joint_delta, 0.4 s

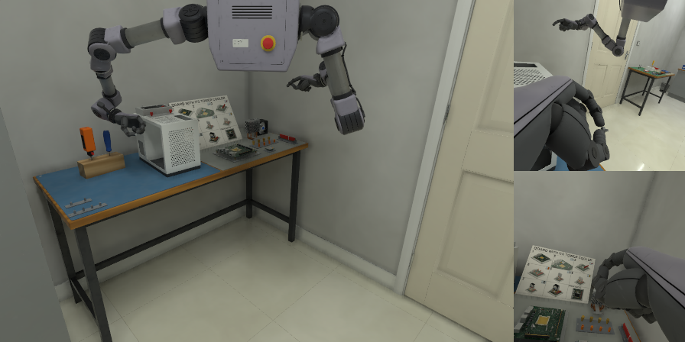R joints -7 21 136 62 -65 -6, 418 -141 1111, 13 60 -79, 75 46 47, 0, tips 33 78 95, 26 110 121, 5 40 64, -11 38 58, -27 36 55. L joints -48 77 75 143 -95 -93, 50 502 981, -62 -48 -62, -46 86 -21, 0, tips 15 -36 108, 22 -54 109, 5 -43 71, -11 -41 62, -27 -38 57. Torso joints 582. Base. Camera -1154 -150 1353, 92 11 -38, 13 -99 1

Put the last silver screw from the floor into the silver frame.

R501499500499499500500t500500500i500500500m500500500r500500500l500499501 L538599472584482372501t500498499i500501499m500500501r500500500l500500500 B500500500
